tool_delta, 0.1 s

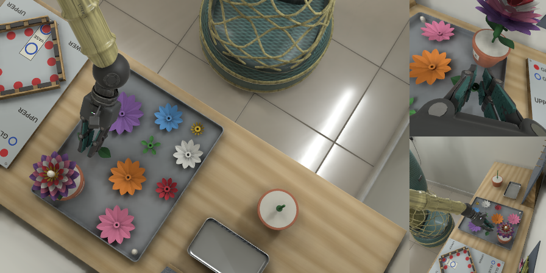R -288 1316 266, -33 71 -62, -88 1 48, 15. Camera 1382, 0 98 21, 100 0 0

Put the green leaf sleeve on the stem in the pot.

R509467477503500496498
